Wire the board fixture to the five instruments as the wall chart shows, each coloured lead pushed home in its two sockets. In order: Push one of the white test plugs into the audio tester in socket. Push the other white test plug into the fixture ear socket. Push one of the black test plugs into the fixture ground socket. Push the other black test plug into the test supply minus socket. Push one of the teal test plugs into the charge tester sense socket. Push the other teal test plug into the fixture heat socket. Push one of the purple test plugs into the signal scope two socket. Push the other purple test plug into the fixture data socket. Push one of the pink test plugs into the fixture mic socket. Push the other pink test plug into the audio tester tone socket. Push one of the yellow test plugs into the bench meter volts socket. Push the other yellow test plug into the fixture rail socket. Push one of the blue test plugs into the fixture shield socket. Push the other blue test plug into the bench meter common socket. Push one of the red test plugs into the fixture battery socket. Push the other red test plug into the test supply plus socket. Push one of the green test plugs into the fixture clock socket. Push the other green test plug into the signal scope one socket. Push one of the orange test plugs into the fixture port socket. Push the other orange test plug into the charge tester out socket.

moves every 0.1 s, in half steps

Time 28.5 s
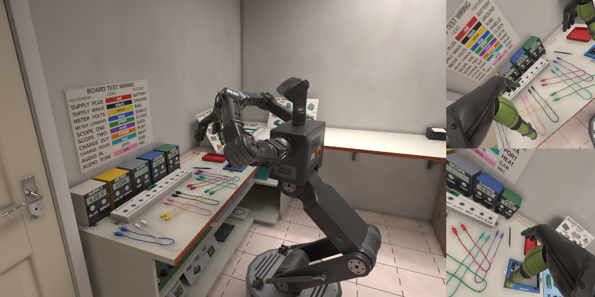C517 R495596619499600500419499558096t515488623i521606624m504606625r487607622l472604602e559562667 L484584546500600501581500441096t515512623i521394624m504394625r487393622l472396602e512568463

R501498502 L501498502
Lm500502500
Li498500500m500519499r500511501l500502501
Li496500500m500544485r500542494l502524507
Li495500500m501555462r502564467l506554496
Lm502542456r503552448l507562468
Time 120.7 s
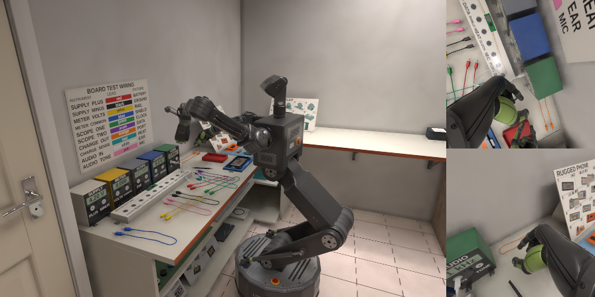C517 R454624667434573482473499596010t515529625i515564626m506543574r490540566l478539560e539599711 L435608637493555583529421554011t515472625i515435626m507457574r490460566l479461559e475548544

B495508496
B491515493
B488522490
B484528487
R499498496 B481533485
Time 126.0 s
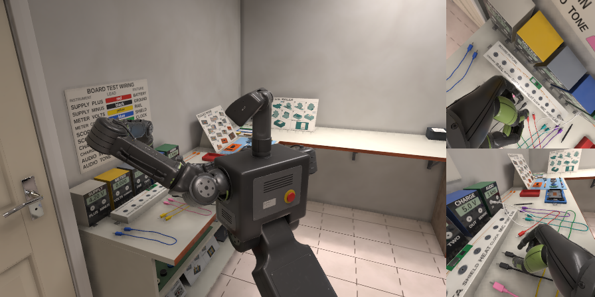C517 R447646565440574530542498591010t515529625i515564626m506543574r490540566l478539560e529611566 L415608549527555579548421538011t515472625i515435626m507457574r490460566l479461559e414548448

hold
hold
R492504506
R482510513
R473520520e489524485
R471526524e489532481
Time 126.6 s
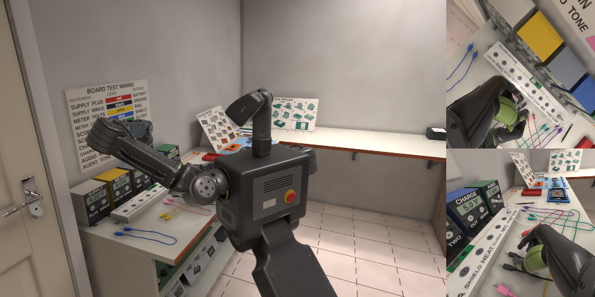C517 R443649568440574530542498591010t515529625i515564626m506543574r490540566l478539560e528613565 L415608549527555579548421538011t515472625i515435626m507457574r490460566l479461559e414548448

R482526516
R495518506
R500510500
hold
hold
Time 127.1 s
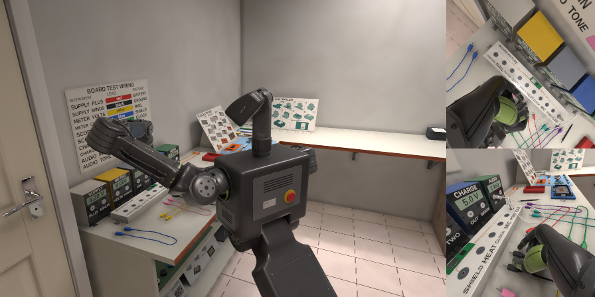C517 R440653570440574530542498591010t515529625i515564626m506543574r490540566l478539560e527617563 L415608549527555579548421538011t515472625i515435626m507457574r490460566l479461559e414548448

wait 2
R503500500
R503502500
R503504500
R503506500
R503508500e501518494
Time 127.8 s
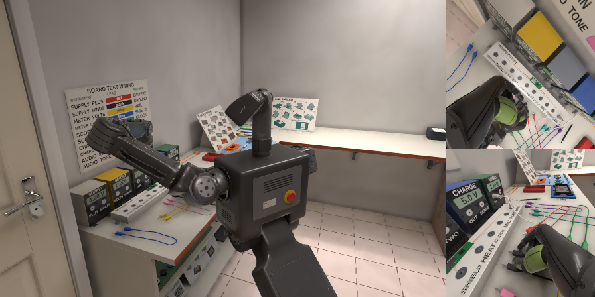C517 R440655570440574530542498591010t515529625i515564626m506543574r490540566l478539560e527618563 L415608549527555579548421538011t515472625i515435626m507457574r490460566l479461559e414548448

R503508500e501524492
R502506499e500518493
R503506498
R502498499
Rt498499500
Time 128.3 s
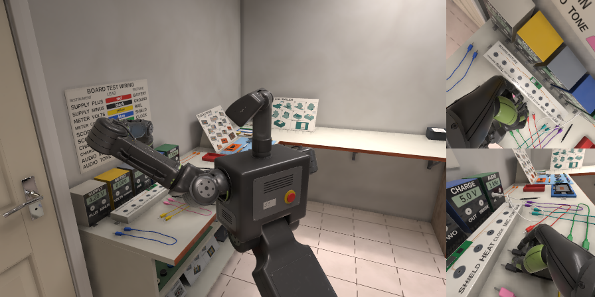C517 R440656570440574530542498591009t516529625i515564626m506543574r490540566l478539560e528621562 L415608549527555579548421538011t515472625i515435626m507457574r490460566l479461559e414548447

hold
hold
Rt498499500
hold
hold
hold
Rt498499500
Rt497499500
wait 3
Rt499505500i501494500
Ri500494500
Rt500505500i501493500
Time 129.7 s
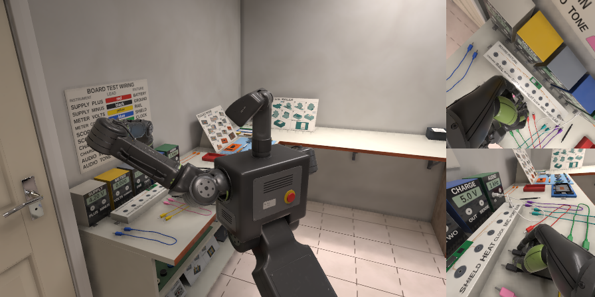C517 R440656570440574530542498591005t515532625i516560626m506543574r490540566l478539560e528621562 L415608549527555579548421538011t515472625i515435626m507457574r490460566l479461559e414548447

Rt499505500i500493500
Rt499505500
Rt500505498i501494497m500500499r500500499l501500499
Rt500511496i502489495m500500497r500500497l501500497
Rt501516494i503485493
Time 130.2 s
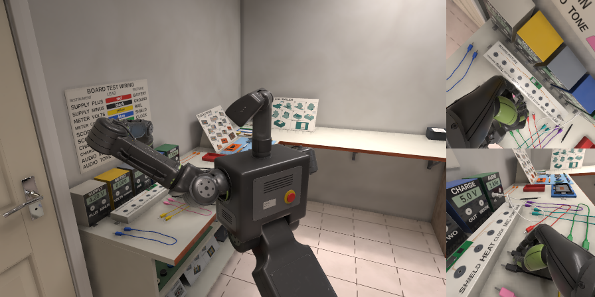C517 R440656570440574530542498591001t516533625i516556626m506543573r490540565l479539559e528621562 L415608549527555579548421538011t515472625i515435626m507457574r490460566l479461559e414548448

Rt500512496i501490496m500500497r500500497l501500497
Rt500508498i501493498m500500497r500500497l501500497
Rm500500497r500500497
Rt500507498m500500497r500500497l500500498
Rm500500497r500500497l500500498
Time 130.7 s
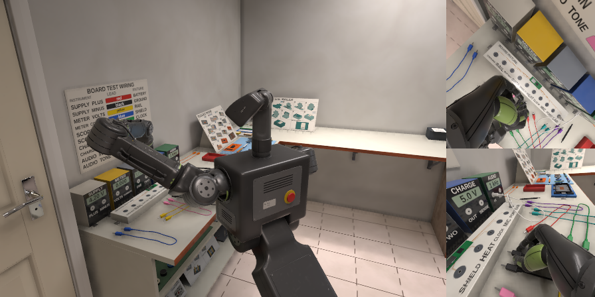C517 R440656570440574530542498591001t516534624i516557626m506544568r490540560l479539554e528621562 L415608549527555579548421538011t515472625i515435626m507457574r490460566l479461559e414548448

hold
Rm500500497r500501498l500501499
R506492498 L502498499498502501500t500499500
R515478489 L498498497495508504500
R519460479500498500500m500501498r499501499l500501499 L493502490490516507500
R514450462501490502500 L480510480488520511500
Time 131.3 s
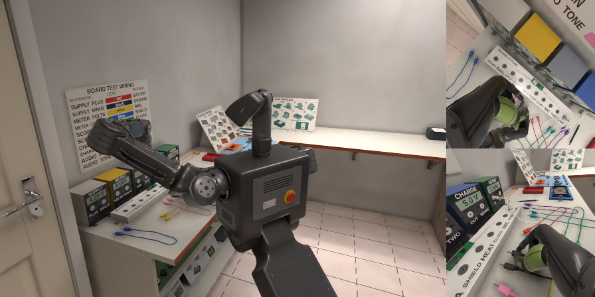C517 R443650567439574529541498591002t515534624i516557626m506544565r490541558l479541552e529620563 L413609547532560573554425538010t515471625i515435626m507457574r490460566l479461559e414549448

R507450448502482503500t500509497i501491497r499501499l500501499 L466518468486522515500
R496458444502470506500t500508497i501492497r500501499e505482511 L460522460486520518500
R487468445503462508500t500507498e509482513 L457524455487514519500
R480476443502460509500t501507498e507488510 L455528451488510521500
R474480437502458509500i501493498e501490504 L451532447488506524500
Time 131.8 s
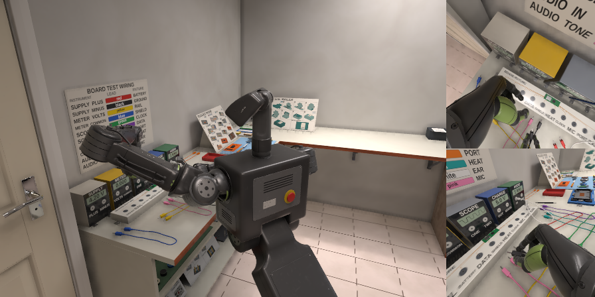C517 R439641551429570509511498599002t515534624i516556625m506545564r490542557l478541552e530616566 L401618535530574560572441537010t515471625i515435626m507457574r490460566l479461559e412552442

R469484434503458510500t501508498e498494501 L447534442487502527500
R466486433503460510500t501509497i501492497e492494496 L446534440486500528500
R460490432502458509500t502511497i502490496 L443536440484496532500
R459492434502458509500t502512496i502488495m500500499r500501499l500500499 L445536439482492533500
R460494435502460509500t502514496i502487495e486496491 L449536441480488534500
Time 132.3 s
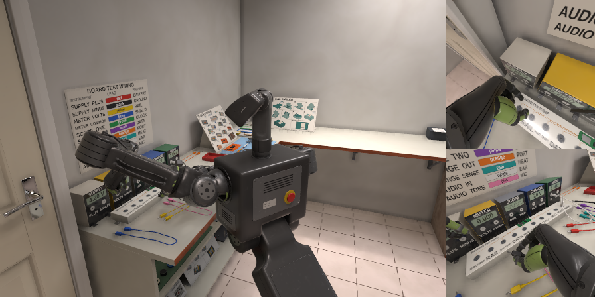C517 R427639531425564482472494596001t515534624i516556625m506545563r490543556l478541551e528615565 L385629518506587548583469546010t515471625i515435626m507457574r490460566l479461559e411554435

R459496438503460510500t502515495i503485494e486494491 L450534445482488536500
R460496442504460509500t502516495 L454534447479486535500
R465496452503464508500 L461528454481486531500
R476498468499474506500i501484494 L475518469487490522500
R490498483500486503500 L488510484491494514500
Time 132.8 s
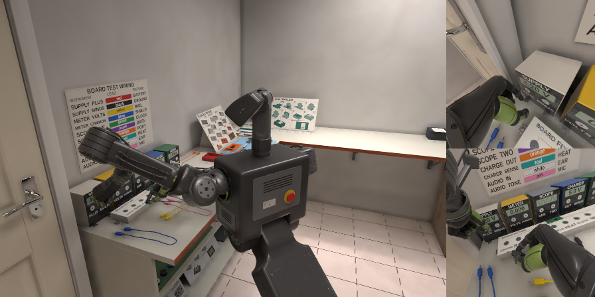C517 R418639518430560461445490583001t515535624i516556625m506545563r490543556l478541551e525614563 L373637506477592533582500557010t515471625i515435626m507457574r490460566l479461559e412553440

R497496492500494503500t502512496i501487495l500501500 L497504492496496508500
Rt501507498i501492497
R503498500i501493497
Ri501493498l501500501
Rt502507498m500500501r500500501l501499501 L503496500
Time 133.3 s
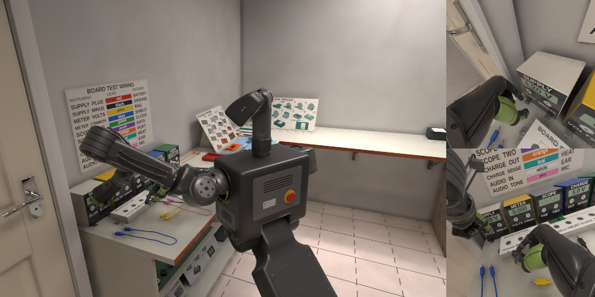C517 R417638517430560460444489582002t515534624i516557626m506545563r490543556l478542551e525615562 L372637505475591532581502558010t515471625i515435626m507457574r490460566l479461559e411553442

hold
hold
L502494499
hold
hold
hold
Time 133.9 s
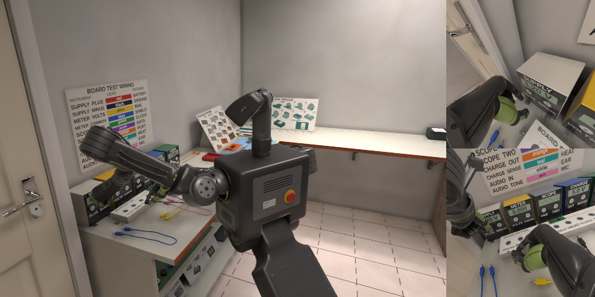C517 R418638517430560460444489582002t516534624i516557626m506545564r490543557l478541552e525615562 L372637505475591532581502558010t515471625i515435626m507457574r490460566l479461559e412552442

L503498500 B501498501
B502494504
B503488507
B505482510
B508477514
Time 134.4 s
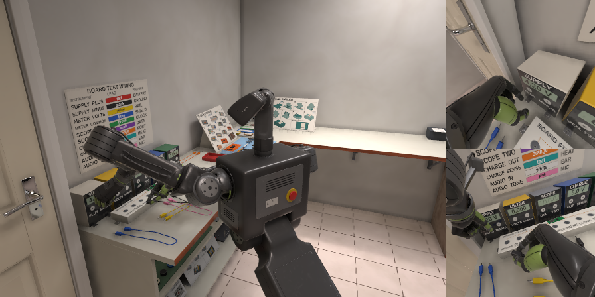C517 R420638518431560459442489581002t516534624i516557626m506545564r490543557l478541552e527615566 L375637506474591532580502560010t515471625i515435626m507457574r490460566l479461559e416552444

B510472517
B511466520
Rt500507498 B512461523
B514457526
B516453528
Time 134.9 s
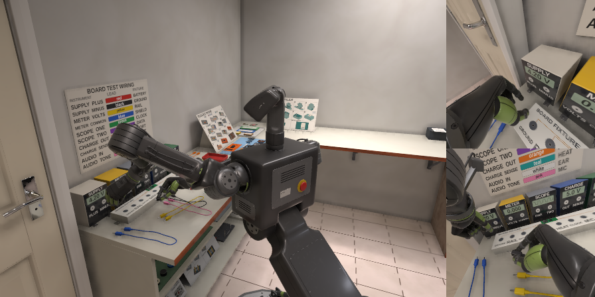C517 R429638525435560453436489576002t516534624i516557626m506545564r490543557l478541552e532615581 L386637509472591530575502566010t515471625i515435626m507457574r490460566l479461559e431552450

B517449531
B519445533
B520442535
B521440537
B522437539
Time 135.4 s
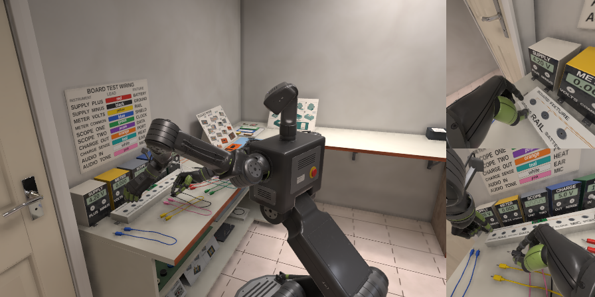C517 R443638536441559445426489567001t516534624i516557626m506545564r490543557l478541552e538615605 L402637515468591526566502575010t515471625i515435626m507457574r490460566l479461559e454552462

B523435539
B523433540
B524432541
B524431542
B524431542
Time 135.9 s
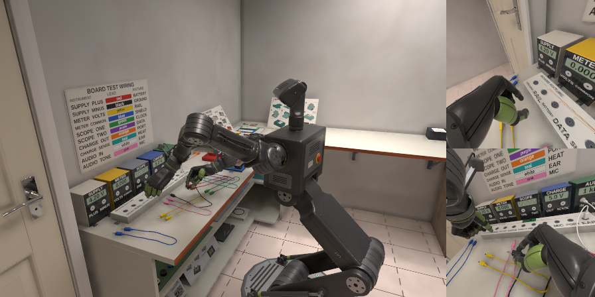C517 R456638551450559437418489556001t516534624i516557626m506545564r490543557l478541552e540615636 L418637524465591521555502584010t515471625i515435626m507457574r490460566l479461559e480552481

B524432541
B524433541
B523433541
B522435539
B522437538
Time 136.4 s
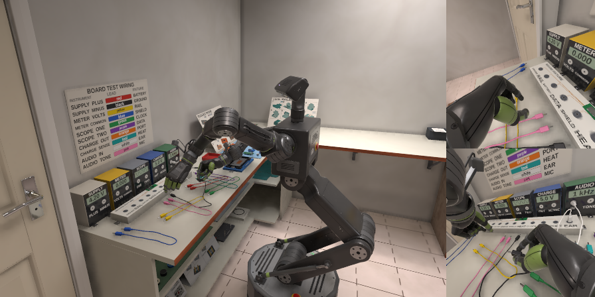C517 R469638571461560430409489541001t516534624i516557626m506545564r490543557l478541552e538615665 L436637537462591515540502592010t515471625i515435626m507457574r490460566l479461559e503553504

B521440537
B520443535
B519446533
B517449530
B515453528
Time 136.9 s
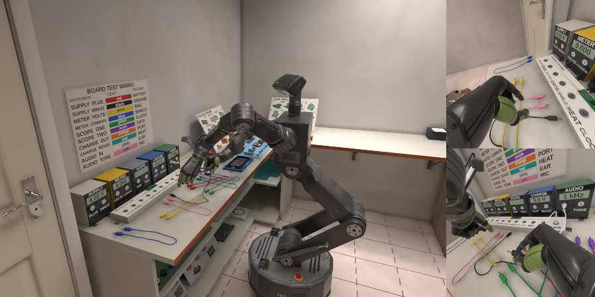C517 R476638588471559425405489529001t516534624i516557626m506545564r490543557l478541552e532615690 L448637550460591509527502596010t515471625i515435626m507457574r490460566l479461559e518553525

B514458525
B513463523
B511467520
B509472517
B507478513
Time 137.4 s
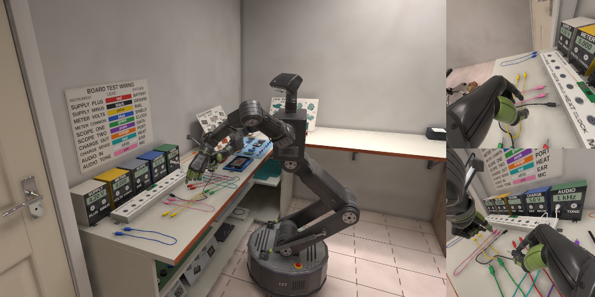C517 R479639598477560423403489521001t516534624i516557626m506545564r490543557l478541552e526615705 L454637558460591506520502598010t515471625i515435626m507457574r490460566l479461559e527553540

Rt500506498i502491497 B505483510
B503489507
B502495503
hold
hold
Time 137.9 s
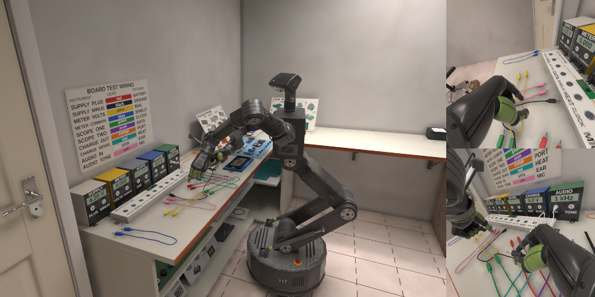C517 R480638601479560422402489518002t515533624i517556626m506545564r490543557l478541552e525615709 L456637561459591505517502599010t515471625i515435626m507457574r490460566l479461559e529553544

hold
hold
hold
hold
hold
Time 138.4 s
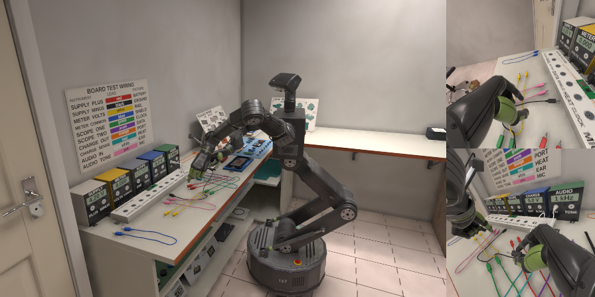C517 R480638601479559422402489518002t515533624i517556626m506545564r490543557l478541552e525615710 L456637561460591505517502599010t515471625i515435626m507457574r490460566l479461559e529552544

Rt501508498i500493497
hold
hold
hold
hold
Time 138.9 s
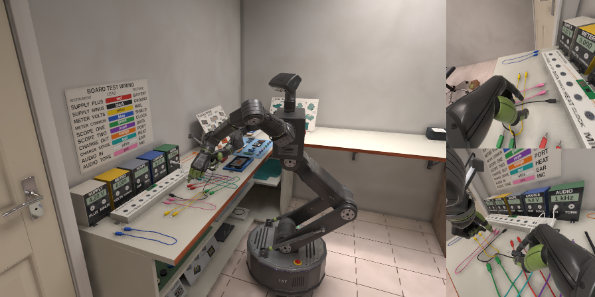C517 R480638601479559422402489518002t515534624i516556625m506545564r490543557l478541552e525615710 L456637561460591505517502599010t515471625i515435626m507457574r490460566l479461559e529552544

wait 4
L503498500
hold
hold
hold
L507474500
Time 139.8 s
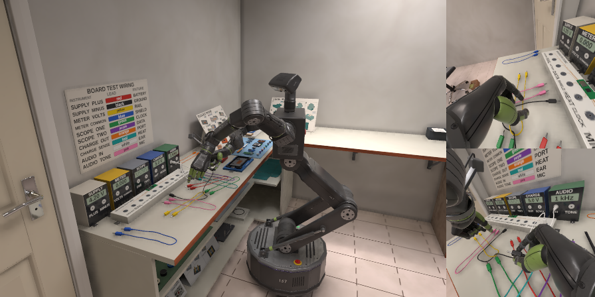C517 R480638601479560422402489518002t515534624i516556625m506545564r490543557l478541552e525615710 L456637561460591505517502599010t515471625i515435626m507457574r490460566l479461559e529553544

R501496502 L510452497500502500500
R496494501500496500500 L497452492500512500500
R488492501499494498500 L478472487500524500500
R482490503 L457518482499532498500
R482490503499496498500 L443556483500538500500
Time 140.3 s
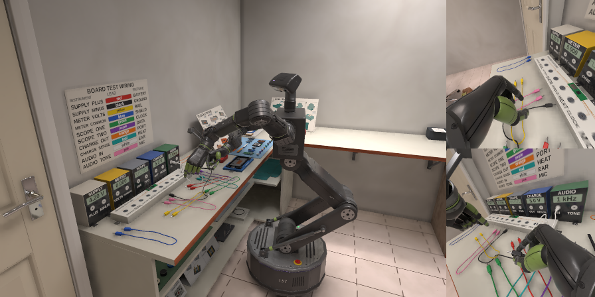C517 R478638601481559422402490516002t515534624i516556625m506545564r490543557l478541552e525613710 L454630559461591510529502596010t515471625i515435626m507457574r490460566l479461559e535554539

R488494501 L438560486500538500500
Rt502507498i501493498 L445544489500534503500
L468536496500522503500
R504496502 L491532502
L500518503
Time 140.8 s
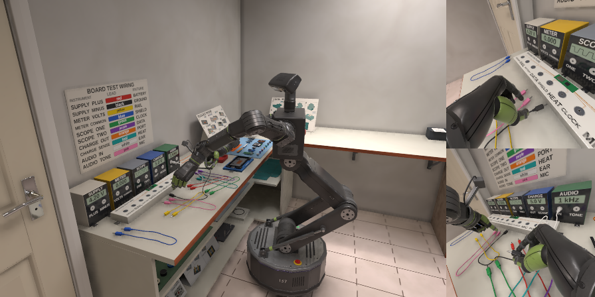C517 R476637601483559421401491514002t516534624i516557625m506545564r490543557l478541552e524613710 L441645556466592520554502584010t515471625i515435626m507457574r490460566l479461559e529562537

hold
hold
hold
hold
L496504505
L488510511
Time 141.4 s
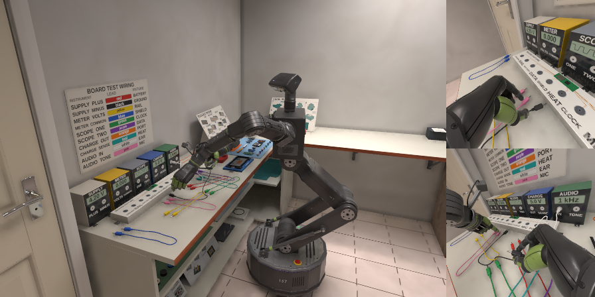C517 R476637601483559421401491514002t516534624i516557625m506545564r490543557l478541552e524613710 L440647557465592520554502584010t515471625i515435626m507457574r490460566l479461559e528563537

L479514518501498502500
L472518523
L474524522500498500500
L479526518500498500500
L488522511501498502500
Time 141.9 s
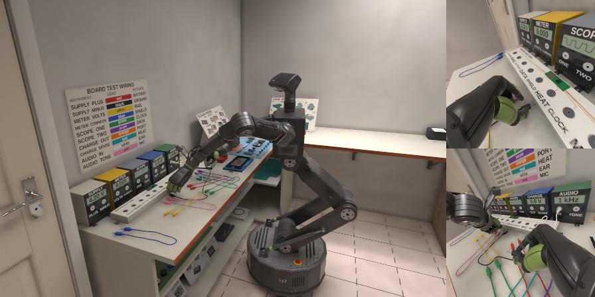C517 R476637601483559421401491515002t516534624i516557625m506545564r490543557l478541552e524613710 L433653561465591520553502585010t515471625i515435626m507457574r490460566l479461559e519565545

L498514504
L501504502
L501498502
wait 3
L503498500
L502502499
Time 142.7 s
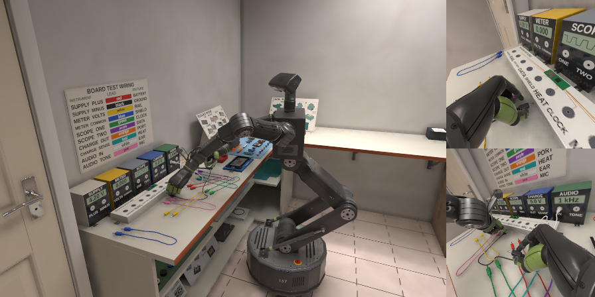C517 R476637601483559421401491514002t516534624i516557625m506545564r490543557l478541552e524613710 L432655561464591520552502585010t515471625i515435626m507457574r490460566l479461559e517567546

L500504497
L502506499
Rt500507498 L503506500
L501506502
L501504502
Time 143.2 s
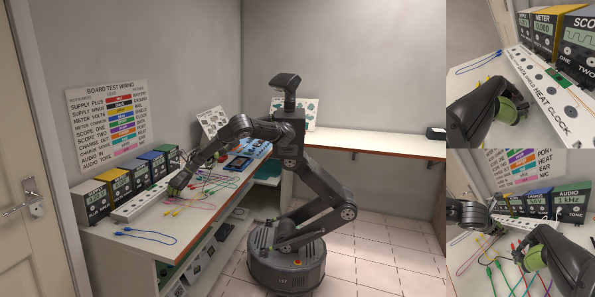C517 R476637601483559421401491514002t516534624i516557625m506545564r490543557l478541552e524613710 L432657561464591520552502585010t515471625i515435626m507457574r490460566l479461559e517568546

L504508502
L503496500
Lt500501500
hold
hold
